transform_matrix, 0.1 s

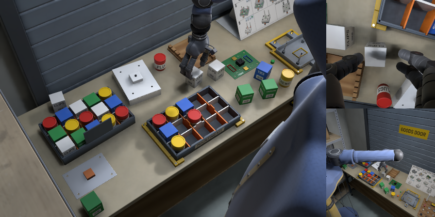R 582 -568 109, 0 2 -100, 20 98 2, 72, tips 0 -48 177, 15 46 178, -15 46 178. Base. Camera 125 452 1268, 32 -52 -79, -85 -52 0
matrix: -0.979 0.202 0.001 0.582 0.202 0.979 0.016 -0.568 0.002 0.016 -1.000 0.109; gripper: 0.072; thumb: 0.000 -0.048 0.177; index: 0.015 0.046 0.178; middle: -0.015 0.046 0.178
base: 0.000 0.000 0.000

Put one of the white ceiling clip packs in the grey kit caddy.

matrix: -0.982 0.191 0.005 0.589 0.191 0.981 0.009 -0.580 -0.004 0.010 -1.000 0.097
